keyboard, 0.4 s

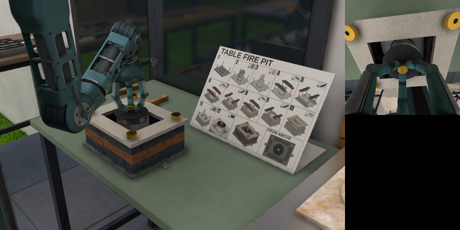R -136 452 1002, 0 100 0, 13 0 -99, 18, tips 0 -17 152, 15 9 152, -15 9 152. Base. Camera 603, -1 44 90, 100 2 0

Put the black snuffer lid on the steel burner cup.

> d1 f4 s1 x15 thumb 0 0 -1
